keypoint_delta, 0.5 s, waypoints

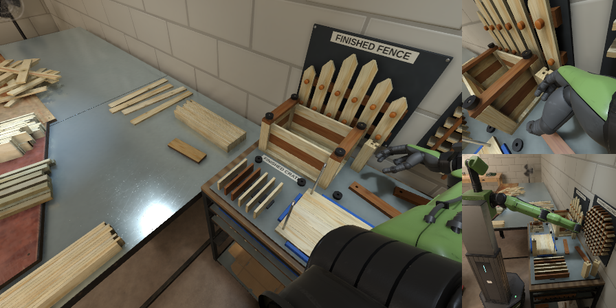R 498 543 466, -76 64 8, 25 17 95, 51, tips 15 14 124, 24 79 125, 6 79 126, -10 40 66. Base. Head -35 47. Camera 1550, 0 73 68, 100 0 0

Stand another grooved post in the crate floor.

R513574521520519617594502585t500500500i500500500m500500500r500500500 B500500500
